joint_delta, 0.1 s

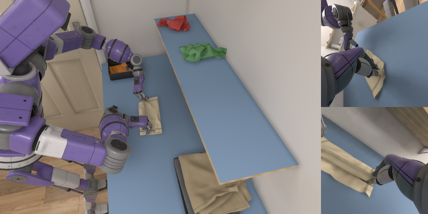R joints 85 18 -113 105 1 -90 115, 462 1 796, 31 -3 -95, 95 -9 31, 0, tips 15 40 126, 21 51 126, 3 50 127, -13 47 121. L joints 83 54 -88 77 125 -55 -125, 483 220 798, 33 -18 -93, 47 88 0, 0, tips 14 -42 126, 23 -50 126, 4 -51 127, -13 -47 122. Torso joints 453. Base. Camera 416 -625 1700, 13 64 -76, 97 -23 -3

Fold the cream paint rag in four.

R496498496499491496504500t502519493i499490496m501493496r500500500 L497502500503499503499500t503480493i497511496m500507497r500500500 B500500500
